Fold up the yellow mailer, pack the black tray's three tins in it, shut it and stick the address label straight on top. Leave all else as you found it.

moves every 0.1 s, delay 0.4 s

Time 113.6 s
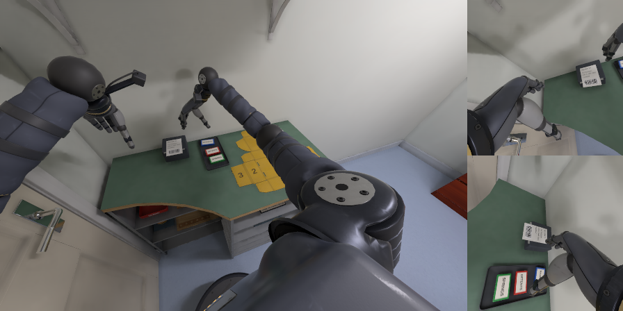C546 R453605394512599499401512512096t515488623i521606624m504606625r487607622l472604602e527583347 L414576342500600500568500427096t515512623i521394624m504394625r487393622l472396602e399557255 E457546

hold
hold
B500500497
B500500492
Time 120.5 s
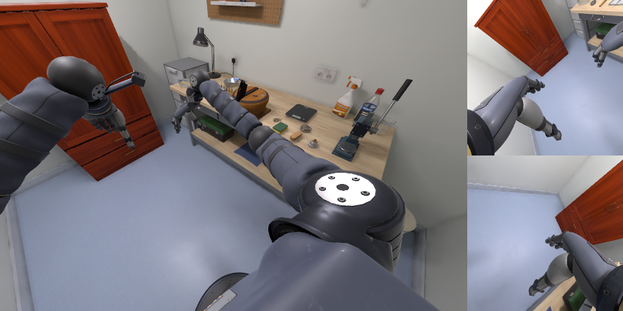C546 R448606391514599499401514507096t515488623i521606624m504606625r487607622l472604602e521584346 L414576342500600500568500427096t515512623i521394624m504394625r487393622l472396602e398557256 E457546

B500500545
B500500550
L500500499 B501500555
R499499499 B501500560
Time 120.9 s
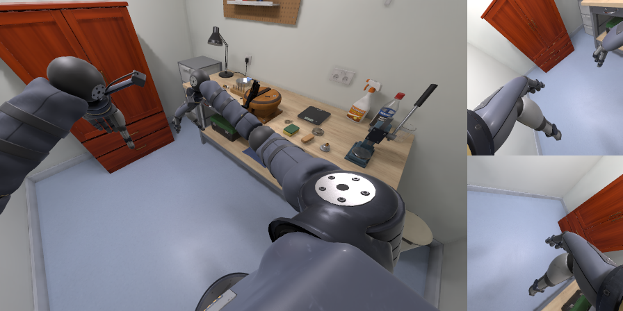C546 R448606391514599499401514507096t515488623i521606624m504606625r487607622l472604602e522584346 L414576342500600500568500427096t515512623i521394624m504394625r487393622l472396602e399557255 E457546

L499500499 B501500564
B501500568
B501500572
R500500499 B501500575
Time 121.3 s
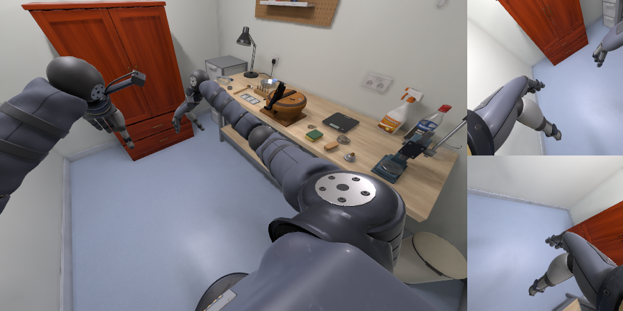C546 R448606391514599499401514507096t515488623i521606624m504606625r487607622l472604602e521583346 L414576342500600500568500427096t515512623i521394624m504394625r487393622l472396602e398557255 E457546

B501500578
L499500499 B501500580
R499499499500499500500 B501500582
B501500584
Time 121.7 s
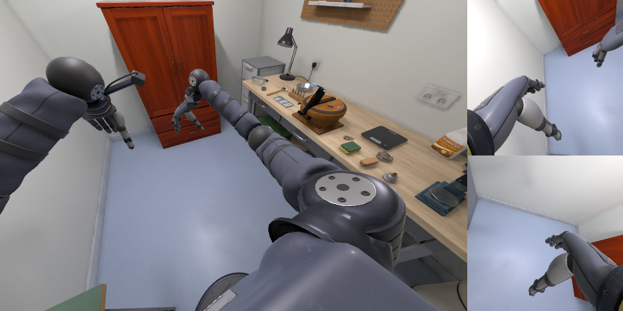C546 R448606391514599499401514507096t515488623i521606624m504606625r487607622l472604602e521583346 L414576342500600500568500427096t515512623i521394624m504394625r487393622l472396602e399557255 E457546

B501500586
B501500586
B501500586
L501499499 B501500585
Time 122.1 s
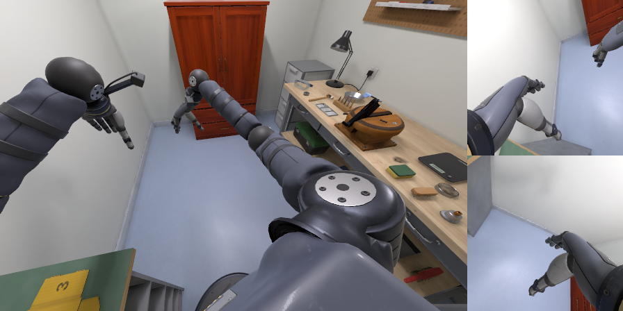C546 R448606391514599499401514507096t515488623i521606624m504606625r487607622l472604602e521583346 L413576342500600500568500427096t515512623i521394624m504394625r487393622l472396602e398557255 E457546

B501500585
B501500584
B501500582
B501500580
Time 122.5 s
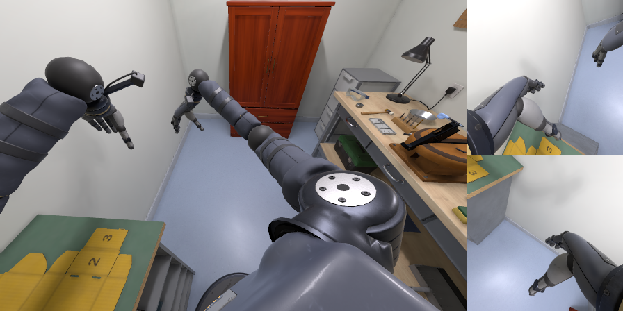C546 R448606390514599499401514506096t515488623i521606624m504606625r487607622l472604602e517583346 L413576342500600500568500427096t515512623i521394624m504394625r487393622l472396602e397557251 E457546

B501500577
R501500500 B501500574
B501500571
B501500567
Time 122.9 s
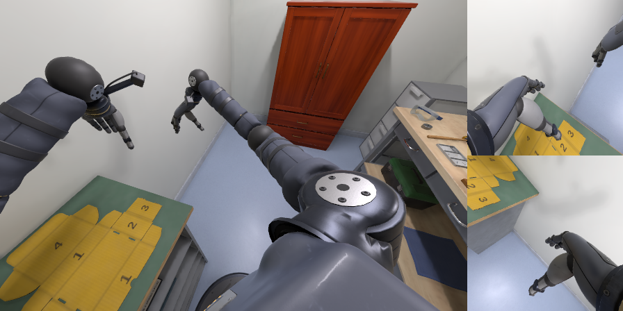C546 R448606390514599499401514506096t515488623i521606624m504606625r487607622l472604602e521583346 L414576342500600500568500427096t515512623i521394624m504394625r487393622l472396602e399557255 E457546

B501499563
B501499558
B501499554
R502499500 B501499549
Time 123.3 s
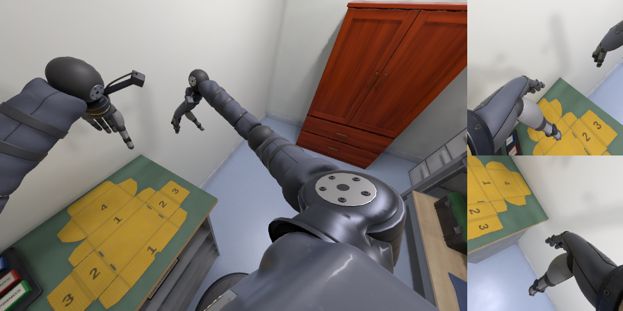C546 R448606391514599499401514506096t515488623i521606624m504606625r487607622l472604602e518583346 L414576342500600500568500427096t515512623i521394624m504394625r487393622l472396602e398557252 E457546

L501500500 B500499543
R501500500 B500499537
B501499532
R501500500500501500500 L502499501 B501499526
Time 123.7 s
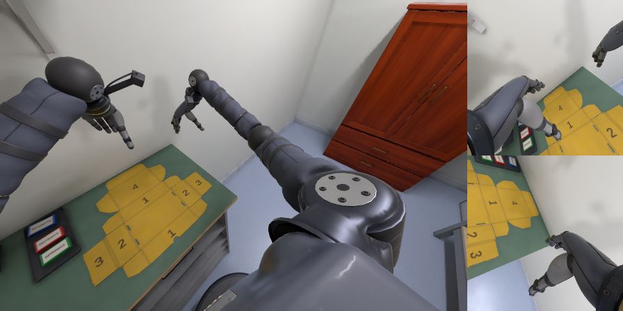C546 R448606391514599499401514506096t515488623i521606624m504606625r487607622l472604602e521583346 L414576342500600500568500427096t515512623i521394624m504394625r487393622l472396602e399557255 E457546

B500499520
R501500501 B500499514
R503499500 B500499508
R502499500
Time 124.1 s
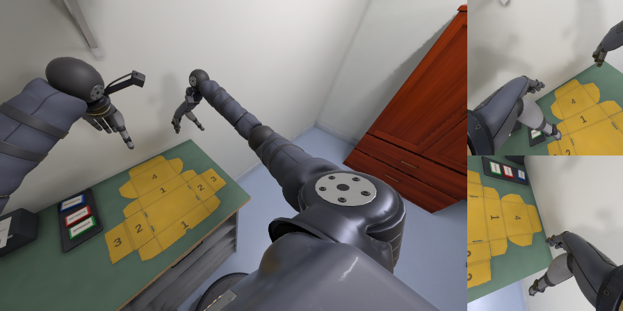C546 R448606391514599499401514506096t515488623i521606624m504606625r487607622l472604602e521583346 L414576342500600500568500427096t515512623i521394624m504394625r487393622l472396602e398557255 E457546

L501500500
hold
hold
hold
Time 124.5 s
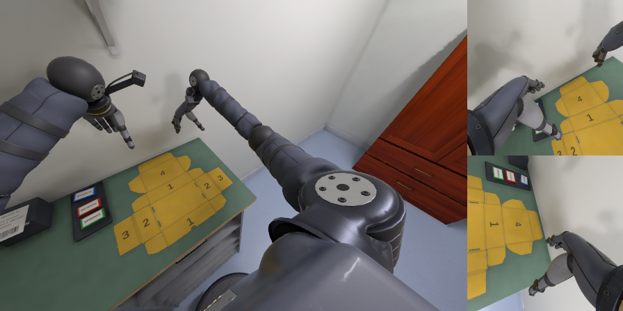C546 R448606391514599499401514507096t515488623i521606624m504606625r487607622l472604602e522583346 L414576342500600500568500427096t515512623i521394624m504394625r487393622l472396602e399557255 E457546

B500500500 E501500
E516500
E545501
E579502
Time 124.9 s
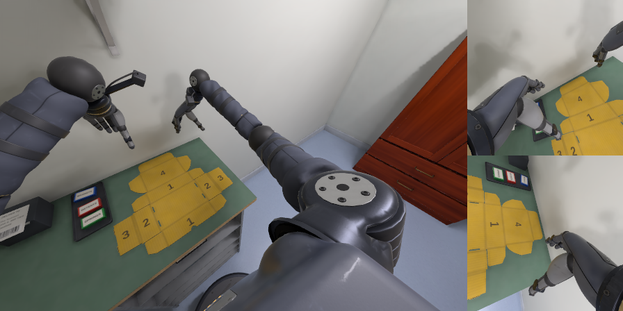C546 R448606391514599499401514507096t515488623i521606624m504606625r487607622l472604602e522583346 L414576342500600500568500427096t515512623i521394624m504394625r487393622l472396602e399557255 E457546

E606503
E618503
E611502
E586502
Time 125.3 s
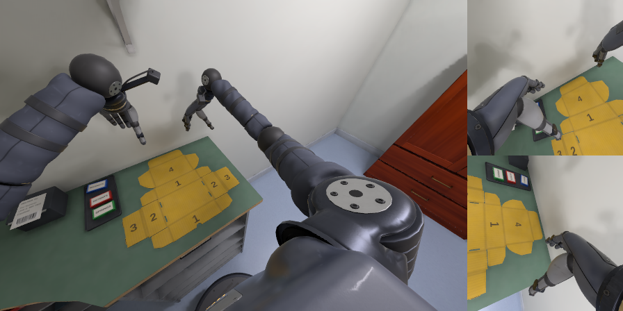C546 R465606395514599497403514517096t515488623i521606624m504606625r487607622l472604602e534583343 L426576350500600500560500420096t515512623i521394624m504394625r487393622l472396602e402557265 E463546

hold
hold
hold
hold
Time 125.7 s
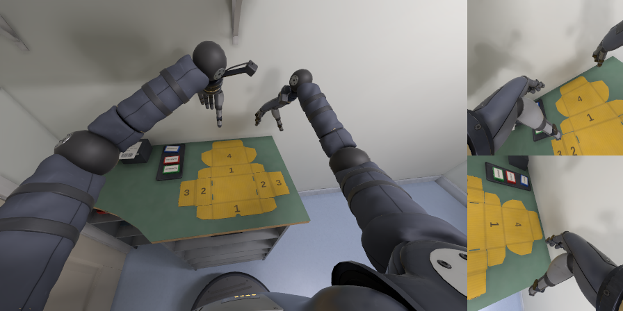C546 R546606392511599491421514560096t515488623i521606624m504606625r487607622l472604602e583583314 L490576370500600500517500401096t515512623i521394624m504394625r487393622l472396602e430557306 E491547

hold
hold
hold
B500500498
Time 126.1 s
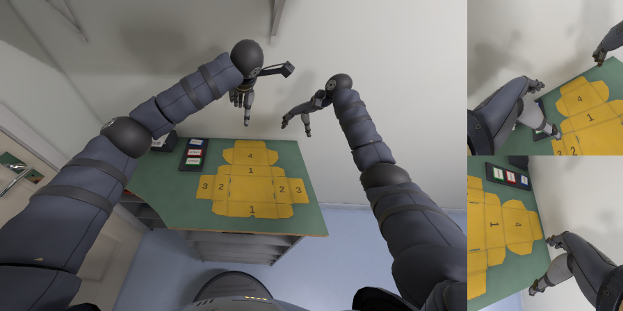C547 R566606385510599490429514569096t515488623i521606624m504606625r487607622l472604602e592583303 L508575370500600500504500400096t515512623i521394624m504394625r487393622l472396602e440557313 E498547

B500500488
B500500477
R502500499 B500500473
R503500499 L503500499 B500500483
R500500500
hold
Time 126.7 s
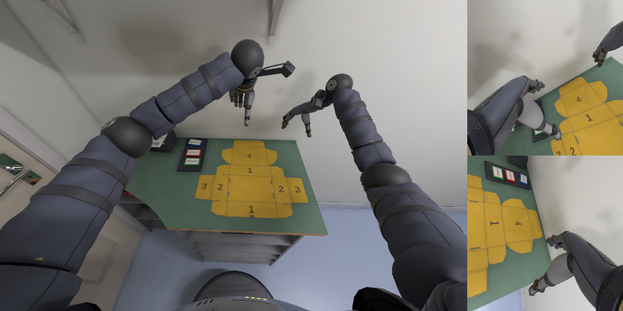C547 R566606384510599490429515569096t515488623i521606624m504606625r487607622l472604602e592583304 L508575370500600500504500400096t515512623i521394624m504394625r487393622l472396602e440557313 E498547

L495500501
hold
hold
hold
